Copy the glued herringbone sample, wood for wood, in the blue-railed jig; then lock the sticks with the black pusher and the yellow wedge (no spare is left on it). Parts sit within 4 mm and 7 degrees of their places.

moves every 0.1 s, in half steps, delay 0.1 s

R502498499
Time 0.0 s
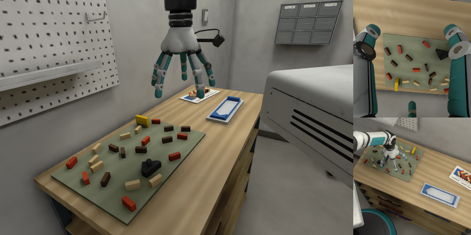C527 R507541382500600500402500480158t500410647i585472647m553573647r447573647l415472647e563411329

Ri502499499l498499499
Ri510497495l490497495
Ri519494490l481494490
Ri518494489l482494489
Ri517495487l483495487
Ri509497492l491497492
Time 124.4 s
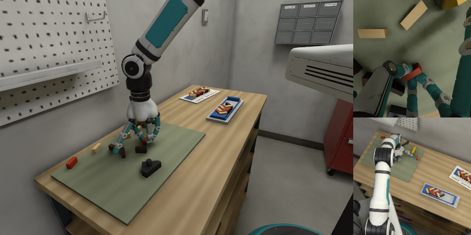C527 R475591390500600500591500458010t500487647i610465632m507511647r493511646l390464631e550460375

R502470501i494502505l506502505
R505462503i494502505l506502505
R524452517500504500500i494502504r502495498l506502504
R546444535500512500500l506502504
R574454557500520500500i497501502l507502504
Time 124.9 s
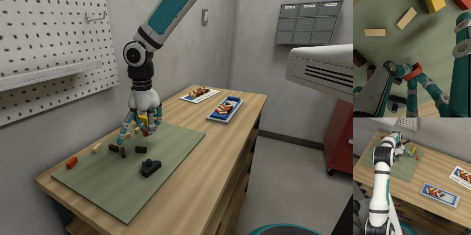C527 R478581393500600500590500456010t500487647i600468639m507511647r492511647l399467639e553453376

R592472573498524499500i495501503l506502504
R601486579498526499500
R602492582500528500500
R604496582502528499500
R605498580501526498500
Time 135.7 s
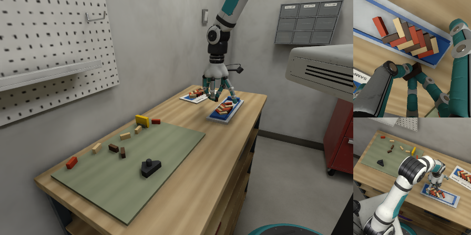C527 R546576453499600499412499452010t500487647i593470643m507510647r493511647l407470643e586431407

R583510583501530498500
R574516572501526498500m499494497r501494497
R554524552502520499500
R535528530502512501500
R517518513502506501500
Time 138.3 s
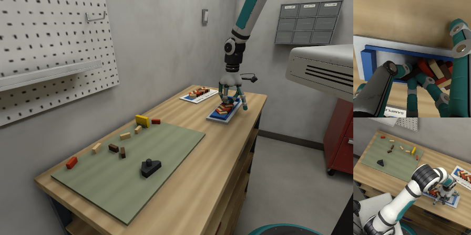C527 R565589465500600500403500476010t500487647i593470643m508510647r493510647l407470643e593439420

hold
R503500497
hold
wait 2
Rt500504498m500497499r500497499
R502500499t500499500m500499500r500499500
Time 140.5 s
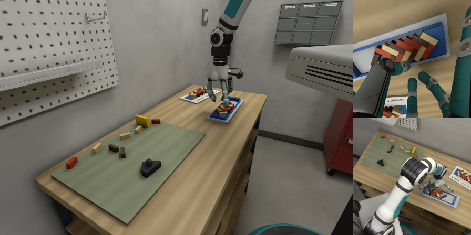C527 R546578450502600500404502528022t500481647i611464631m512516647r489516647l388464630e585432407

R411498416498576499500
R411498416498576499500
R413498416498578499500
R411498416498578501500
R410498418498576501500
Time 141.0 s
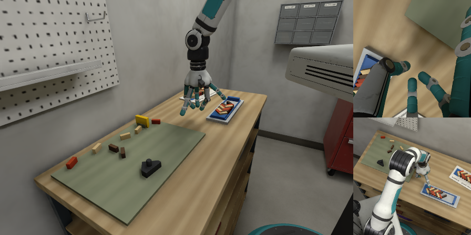C527 R522578428503600498446503584022t500481647i611464631m512516647r489516647l387464629e573435396

R410498418496576501500
R413500416496576501500
R413498416498576501500
R413498416498576501500
R410498418497576503500
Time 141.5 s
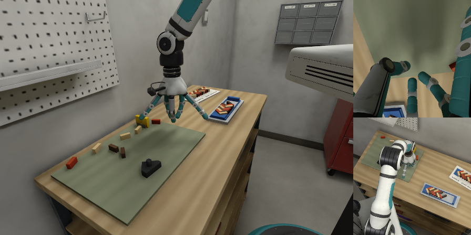C527 R497578405500600495515505599022t500481647i611464631m512516647r489516647l387464629e562441384

R410498418497576503500
R413500416499576504500
R415504417499576504500
R420510422497570503500
R431518434499560502500
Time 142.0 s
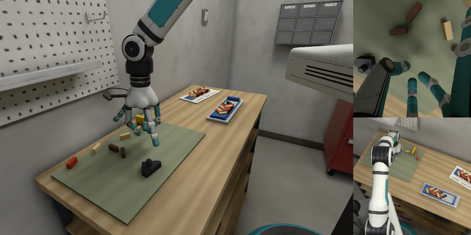C527 R472579383495600495576507565022t500481647i611464631m512516647r489516647l387464629e553451372

R452526454499542502500
R470526471499526504500
R489516489499514502500
R499504496
R502498499499500502500
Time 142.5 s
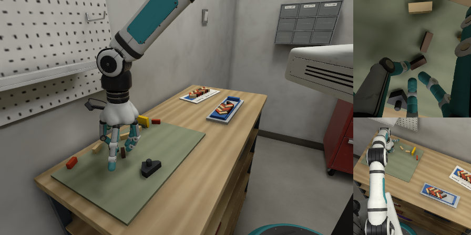C527 R460585371493600497594508534022t500481647i611464631m512516647r489516647l387464629e547462366

hold
R502498501
hold
hold
R502498501
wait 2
R499516512500506500500t500503500m498498500r501497500
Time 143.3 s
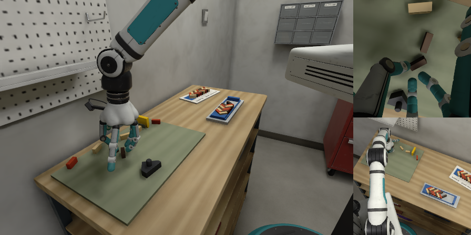C527 R459585371492600497594509534022t500481647i611464631m512516647r489516647l387464629e547462366

R496534522500510500500t500506500m496495500r503495500
R499530518t500506499r503495499
R500514508t500506499m496495499r504495499
Rt500501499m499498499r501498499
Rt500504498i501500499m498496498r502497498l502500502
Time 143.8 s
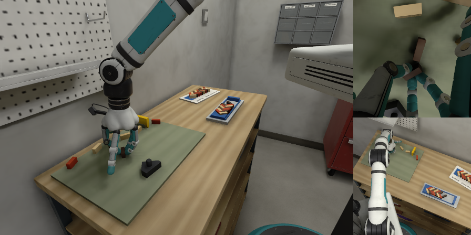C527 R458591375492600497595509530011t500487647i611464631m508512647r492511647l387464629e546468368

Rt500507496i497501502m498495497r502496497l504501504
R502498499i495501504l506502505
R502490499i495501504r502496498l506502505
R502480499i497501502l506502505
R502470501l506502505
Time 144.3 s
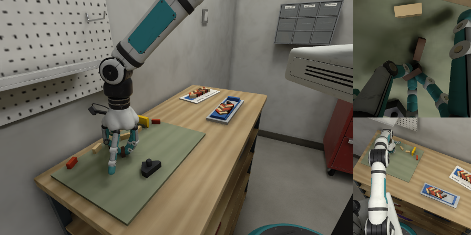C527 R459590375492600497595509530010t500487647i603466638m507511647r493511646l393465634e546467368

R506462502500498500500l506502504
R517452513500484500500i502499498r501495498l506502504
R532444527500464500500l506502504
R551454543501442498500l506502504
R566472553501424498500
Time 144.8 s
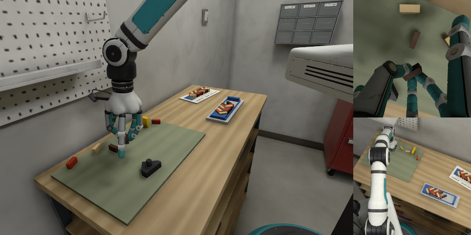C527 R463579379492600496588509547010t500487647i598468641m507511647r492511647l402468641e550457369

R573486559501416498500
R573492561502416499500
R573496561502416499500
R571498559502414499500
R571498559502414499500
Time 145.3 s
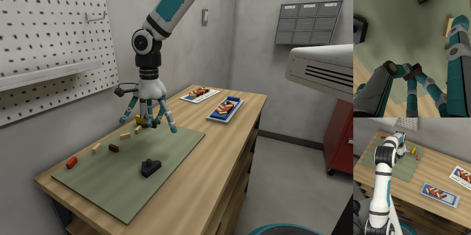C527 R482576395498600493529507595010t500487647i597468642m507511647r492511647l406469643e557446378

R573498559502416499500m499495498
R573498559502416499500
R573498559502414499500
R573498559502414501500
R573498559500416500500
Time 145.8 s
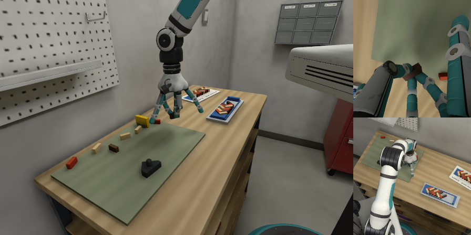C527 R502576412502600495452505587010t500487647i597468642m508511647r492511647l406469643e564439386

R573498559502416501500
R571498559502416501500
R573496559502416501500
R573498559502414501500
R574498557502414501500
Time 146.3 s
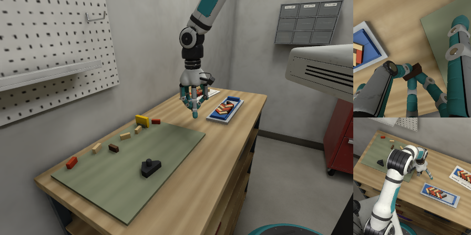C527 R521576428503600499404504527010t500487647i597468642m508511647r492511647l406469643e572434394

R574498557502416501500
R573496559499416502500
R573498559499416502500m500495498r500495498
R572498557500416500500
R570498556502418501500
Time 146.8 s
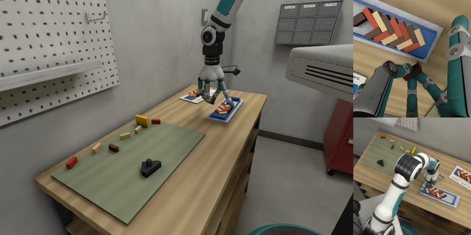C527 R541576445502600501413502450010t500487647i597468642m508511647r492511647l406469643e582431403

R570498556500420500500
R570498556500420500500
R570500556500418500500
R570502556500418500500
R566506553500422500500
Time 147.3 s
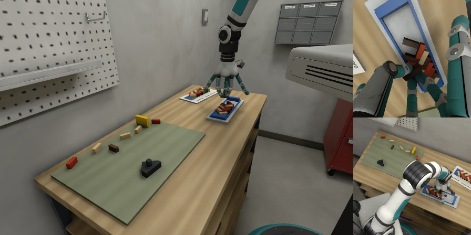C527 R559576460500600501472501404010t500487647i597468642m508511647r492511647l406469643e592430411

R561514550500428500500
R550522538500444500500
R532528525500462500500
R518522511500480500500
hold
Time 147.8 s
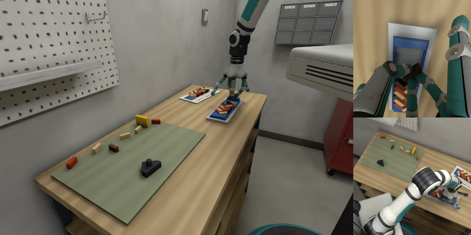C527 R571582471500600499523500403010t500487647i597468642m508511647r492511647l406469643e599435420

hold
hold
hold
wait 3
R501514496502498501500
R502528494504496501500
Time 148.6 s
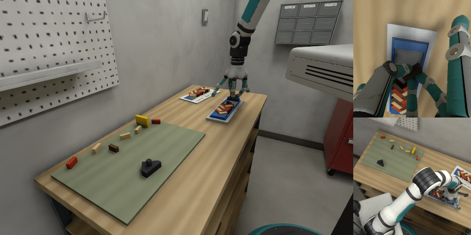C527 R572583471500600500524500403010t500487647i597468642m508511647r492511647l406469643e599436421

R500530494504496501500
R498520493
R491510487
R486502484
R483498487
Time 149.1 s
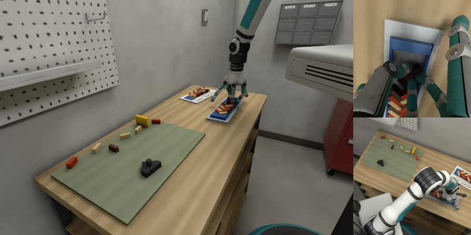C527 R570589470500600502526502404010t500487647i597468642m508511647r492511647l406469643e596439422

R484498490
R488498491
R491498494
R495498497
Rt500507496m501495498r499495498
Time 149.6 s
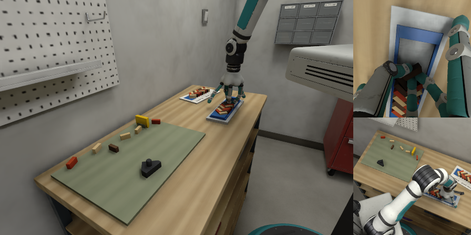C527 R566589467500600502526502404010t500487647i597468642m508511647r492511647l406469643e594439421

hold
hold
Rt500504498i502499498m500497499r499498499
R502500499t500500501i501500500m499500500r501500500
Rt500499500m500501500r500501500
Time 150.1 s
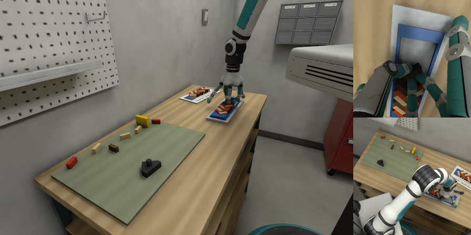C527 R566589467500600502526502404011t500486647i596468642m508511647r492511646l406469643e594439421

Rm501501500r499501500
Rt500499499
R502498499m502501500r498501500l499500499
R506496502t500495500m503504500r496504500
R508492502t500496500r495505500
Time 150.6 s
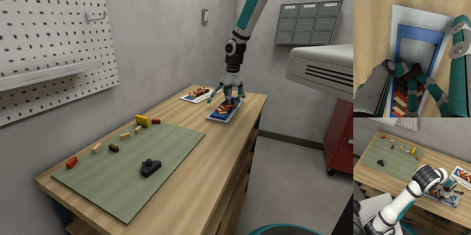C527 R566589467500600502526502404014t500484647i598468641m509512647r492512646l406470643e594439421

R510480503i504499497r497503501l495498497
R504466499500502500500i509497493m501501500r499501501l490496494
R479456484500516500500i510497493l487496491
R448456469500532500500i510497492l490497492
R419468455500550500500i506498494
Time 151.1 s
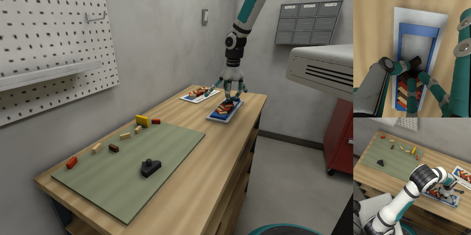C527 R564582466500600502518502402023t500481647i607465634m512516647r488516647l394466635e595435418

R401480446498562499500i504499496l497499498
R391488442498566499500i503499497
R390494441499566502500i502499498l496499497
R391498442499568502500l495498496
R391498442499568502500i504499496
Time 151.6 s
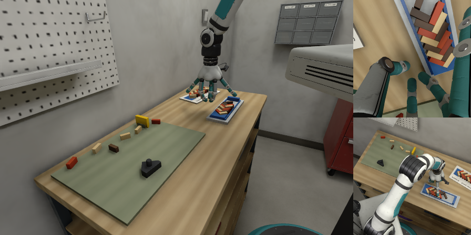C527 R535578451501600502461502408023t500481647i609465633m512516647r488516647l390464632e582435407

R390498439499568502500
R392498440498566501500
R392498440498566501500i502499498
R391496442499568502500
R391496442501568502500
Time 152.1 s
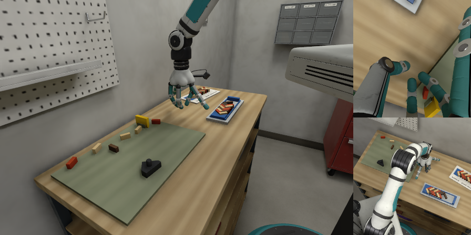C527 R505578435502600500414501448023t500481647i609465633m512516647r488516647l388463629e568443398

R391498442499566502500i504499496
R392498440499566502500
R393498442499566502500
R401504446501562504500
R416512452501554504500
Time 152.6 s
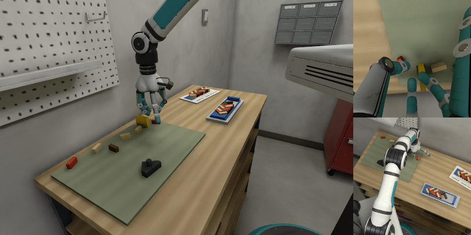C527 R475578420501600500400501508023t500481647i609465632m512516647r488516647l387463629e555457389

R447526467499536502500
R475534485499516502500
R493524496499506502500
R501506498
hold
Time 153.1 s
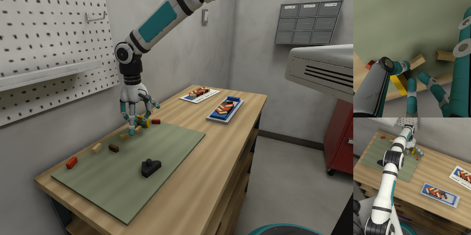C527 R464585414500600500405500531023t500481647i609465632m512516647r488516647l387463629e549471386

hold
R499518489500498500500t500502500m498498500r502498500
R497534481500496500500t500505500m496496500r504495500
R497530481t500505500m496495500
R501512490t500506499m496495499r504495499
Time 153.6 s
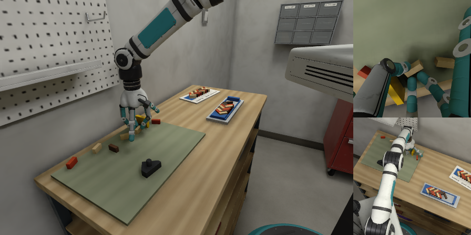C527 R464590411501600500404501529016t500484647i609465632m509513647r490513647l387463629e548475385

R503502497t500506499m496495499r504495499
Rt500501499m499498499r501498499
Rt500504497i502499498m498496497r502496497l502501502
R502498499t500506496i499500501m497495496r503495496l506502505
R502490499i496501503
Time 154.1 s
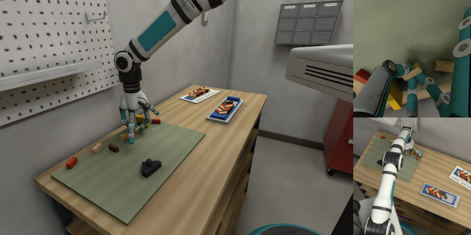C527 R463591411500600500404500529010t500486646i609465633m507511647r493510647l388464630e548476385

R502480499i495501504l506502505
R502470499i496501503m498496498l506502505
R504460499i495502504r502496498l506502505
R519442507500498500500l506502504
R536430520500494500500l506502504
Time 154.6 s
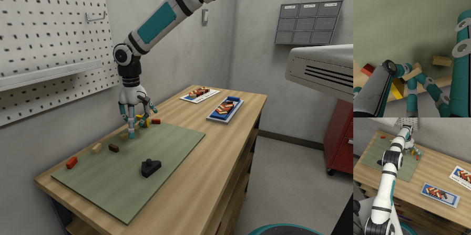C527 R464584411500600500404500529010t500486646i603467638m507511646r493510647l398467638e548472384

R571450542500490500500l505502503
R602480561500486500500l505502503
R616496571500484500500
R616498571500484500500
R616498569501482498500
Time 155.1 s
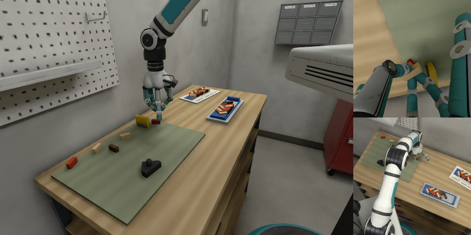C527 R487576426499600500402499518010t500486646i601468639m507511646r493510647l405469642e559451391

R616496569501482498500
R616496569501484498500
R616498569501484498500
R614498568501484498500
R614498568500482500500
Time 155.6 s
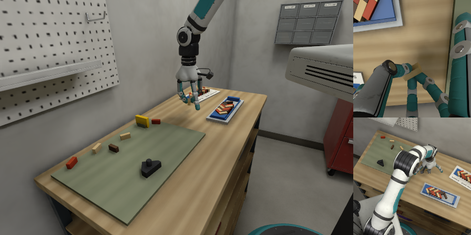C527 R518576445500600500400500502010t500486646i601468639m507511646r493510647l405470642e572440401

R616498569500482500500
R616498571502484499500
R616500571502484499500
R614502568501484498500
R607508564501484498500
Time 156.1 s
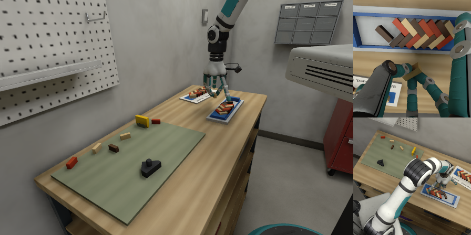C527 R549576464500600500401500485010t500486646i601468639m507511646r493510647l405470642e587435412

R594516557500486500500
R570524542500490500500
R545528525502494499500m499495498r501495498l501500501
R522520510
hold
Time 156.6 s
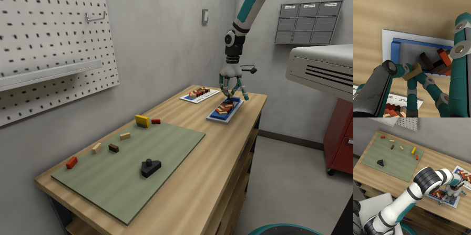C527 R568582476500600500403500476010t500486646i601468639m507510647r492510647l406469643e597438421

R502498499
Rl499500499
R502500499
R501514498
R501528496l501500500
R500528494
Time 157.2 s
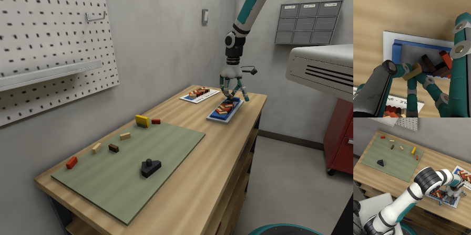C527 R568584476500600500403500476010t500486646i601468639m507510647r492510647l405470643e597439423

R498520491
R498510485
R498502479
R498498477
R500498477
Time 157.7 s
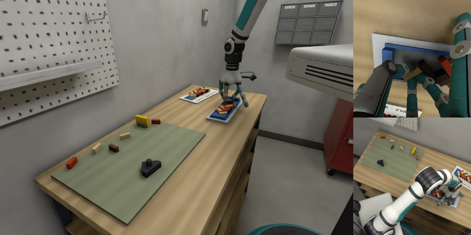C527 R567589473500600500403500476010t500486646i601468639m507510647r492510647l407470643e595442423

R503498482
R504498485
hold
hold
R502498499
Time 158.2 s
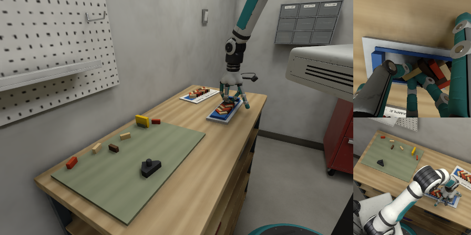C527 R567589469500600500403500476010t500486646i601468639m507510647r492510647l407470643e594440422

hold
Rt500504498m499496498r501496498
R502500499t500502499m500499499r500499499
Rt500499500m500501500r500501500
Rm501501500
Rt500499500r499501500
Rt500499500m501501500
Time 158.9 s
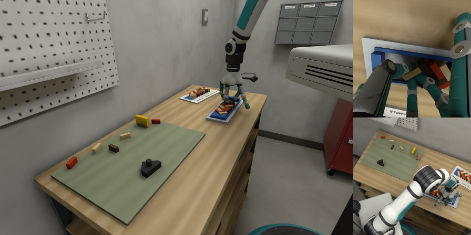C527 R567589469500600500403500476012t500485647i601468639m508511647r492511647l407470643e594440422

Rt500497500m502502500r498502500
R501498502t500496500m503503500r497503500
R502494507t500498500
R502478507m502503500
R497464503i502499498m501503500r499502500l496499498
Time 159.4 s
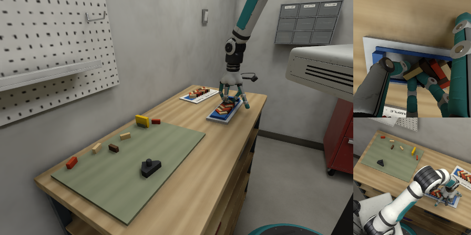C527 R567589470500600500403500476019t500481647i601468639m510513646r490514647l407470643e595440422

R476456487500508500500i507498495m500501500l489497494
R451458468498518499500i508497494r500501500l488496492
R423468448498526501500i509497493l488496491
R405480437498532501500i506498495l491497492
R398488433498536499500l493498494
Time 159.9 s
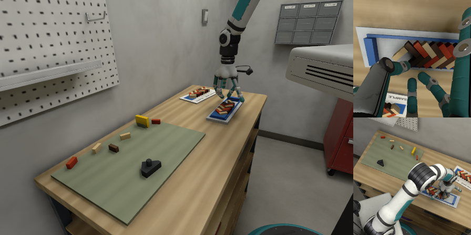C527 R557580464500600499401500488022t500481647i609465633m511515646r489516647l395466635e592435415

R398494433498536499500i502499498
R398498433496536501500l498499498
R398498433495536503500i502499498
R398498433497536503500
R396496432497536503500i501500499
